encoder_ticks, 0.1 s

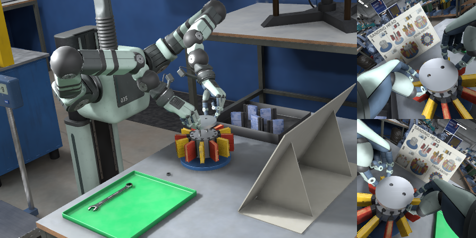R joints 134 36 66 131 55 12 14, 454 -63 144, 3 38 -93, 100 -5 1, 14, tips 12 21 105, 12 59 105, 5 37 62, -8 28 56. L joints 131 31 69 125 54 9 10, 460 31 146, -2 -36 -93, -100 4 0, 15, tips 11 -20 104, 12 -59 106, 5 -37 63, -8 -28 56. Torso joints 597. Base. Camera 1416 -1276 784, -60 71 -37, 79 61 -9
3574,2460,2795,3534,2670,2186,2209,14,12,21,105,12,59,105,5,37,62,-8,28,56,3538,2406,2833,3470,2663,2155,2162,15,11,-20,104,12,-59,106,5,-37,63,-8,-28,56,597,0,0,2048

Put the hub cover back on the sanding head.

3571,2455,2796,3535,2664,2190,2212,11,15,23,104,13,56,105,5,37,62,-8,28,56,3536,2403,2833,3473,2657,2159,2165,14,14,-21,104,13,-57,105,5,-37,63,-8,-28,56,596,0,0,2048
